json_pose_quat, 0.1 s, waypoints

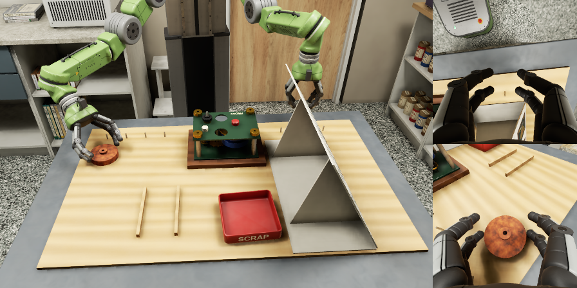R 541 -345 48, 58 50 -64, 64 -76 -1, 83, tips 19 -51 147, 18 48 147, -18 49 148, -18 -49 148. L 433 299 79, 0 0 -100, 23 97 0, 40, tips 19 28 146, 18 -28 147, -18 -28 146, -18 28 147. Base. Camera 1405 -113 698, -78 10 -61, 14 99 -2
{"right": {"position": [0.541, -0.345, 0.048], "rotation": [0.150, -0.852, -0.309, -0.395], "gripper": 0.083, "thumb": [0.019, -0.051, 0.147], "index": [0.018, 0.048, 0.147], "middle": [-0.018, 0.049, 0.148], "ring": [-0.018, -0.049, 0.148]}, "left": {"position": [0.433, 0.299, 0.079], "rotation": [0.002, -0.116, -0.993, 0.000], "gripper": 0.040, "thumb": [0.019, 0.028, 0.146], "index": [0.018, -0.028, 0.147], "middle": [-0.018, -0.028, 0.146], "ring": [-0.018, 0.028, 0.147]}, "base": [0.000, 0.000, 0.000]}

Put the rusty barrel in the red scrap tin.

{"right": {"position": [0.541, -0.344, 0.040], "rotation": [0.148, -0.853, -0.308, -0.395], "gripper": 0.097, "thumb": [0.019, -0.057, 0.147], "index": [0.018, 0.057, 0.147], "middle": [-0.018, 0.056, 0.147], "ring": [-0.018, -0.056, 0.147]}, "left": {"position": [0.432, 0.300, 0.080], "rotation": [0.001, -0.120, -0.993, 0.001], "index": [0.018, -0.028, 0.146], "middle": [-0.018, -0.027, 0.146]}, "base": [0.000, 0.000, 0.001]}
